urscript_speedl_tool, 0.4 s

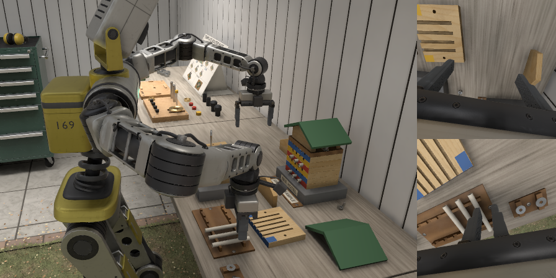R 91 603 793, 0 100 0, 9 0 -100, 18. L 174 535 1348, 0 100 0, 99 0 15, 110. Base. Camera 666, 1 41 91, 100 -1 0

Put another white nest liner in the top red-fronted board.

speedl(in_tool([0.000, 0.000, 0.000, 0.00, 0.00, 0.00]), a=5) # right
rq_move(213) # right
speedl(in_tool([0.000, 0.000, 0.000, 0.00, 0.00, 0.00]), a=5) # left
rq_move(0) # left
set_base([-0.024, 0.000, 0.040])
